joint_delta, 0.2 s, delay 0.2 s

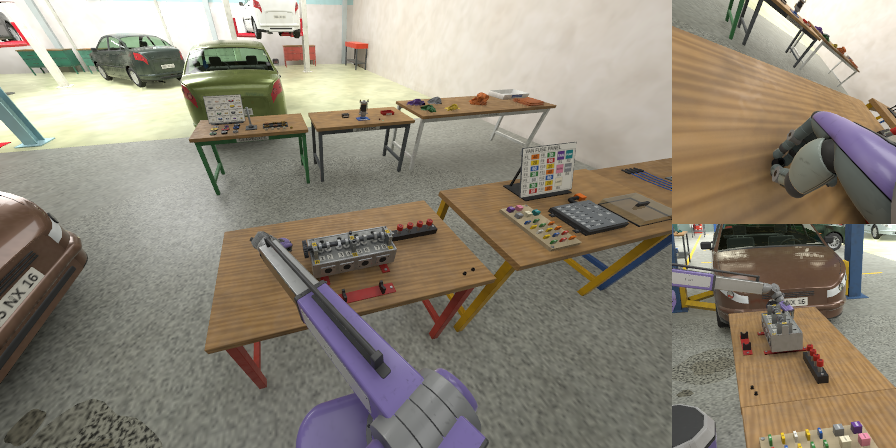R joints -22 75 312 -38 -65 81, 848 226 16, 0 0 -100, 70 -71 0, 6, tips 16 36 122, 23 56 121, 6 57 123, -8 29 71, -17 30 61. Torso joints 697. Base. Camera 38 152 905, 72 -18 -67, -25 -97 0

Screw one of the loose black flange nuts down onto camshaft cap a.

R502528488509483473494t499508497i500498500m500494497r500499495l500500497 B500500500
